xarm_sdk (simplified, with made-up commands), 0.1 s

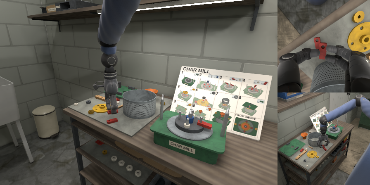R 718 -123 63, 1 1 -100, 38 93 1, 15, tips 0 -22 160, 15 15 161, -15 15 160. Base. Camera 351 -758 433, 61 71 -35, 76 -65 1
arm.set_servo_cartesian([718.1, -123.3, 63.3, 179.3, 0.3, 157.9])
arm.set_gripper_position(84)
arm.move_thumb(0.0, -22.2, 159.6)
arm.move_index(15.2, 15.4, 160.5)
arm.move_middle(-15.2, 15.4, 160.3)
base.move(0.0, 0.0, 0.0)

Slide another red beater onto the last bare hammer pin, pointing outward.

arm.set_servo_cartesian([734.1, -155.7, 89.8, 179.8, 0.3, 172.1])
arm.set_gripper_position(2)
arm.move_thumb(0.0, -14.3, 155.2)
arm.move_index(15.2, 10.2, 158.1)
arm.move_middle(-15.2, 10.1, 157.7)
